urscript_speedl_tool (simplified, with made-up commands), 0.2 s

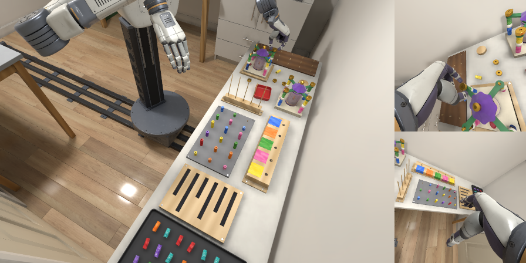R -54 428 601, 0 100 0, 61 0 -79, 96, tips 15 -12 123, 21 106 124, 4 106 125, -13 107 122, -28 104 102. L 406 596 941, -1 100 0, -100 -1 7, 14, tips 15 -26 124, 15 -68 125, 6 -44 68, -10 -41 60, -22 -40 55. Base. Camera 1517, 3 81 58, 100 -4 0

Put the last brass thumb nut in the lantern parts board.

right: speedl(in_tool([0.000, 0.000, 0.000, 0.00, 0.00, 0.00]), a=5)
right: rq_move(0)
right: set_thumb([0.000, 0.000, 0.000])
right: set_index([0.000, 0.000, 0.000])
right: set_middle([0.000, 0.000, 0.000])
right: set_ring([0.000, 0.000, 0.000])
right: set_little([0.000, 0.000, 0.000])
left: speedl(in_tool([0.001, 0.002, -0.004, 0.03, -0.02, 1.91]), a=5)
left: rq_move(217)
left: set_thumb([0.000, 0.000, 0.000])
left: set_index([0.000, 0.000, 0.000])
left: set_middle([0.000, 0.000, 0.000])
left: set_ring([0.000, 0.000, 0.000])
left: set_little([-0.005, -0.004, 0.000])
set_base([0.000, 0.000, 0.00])
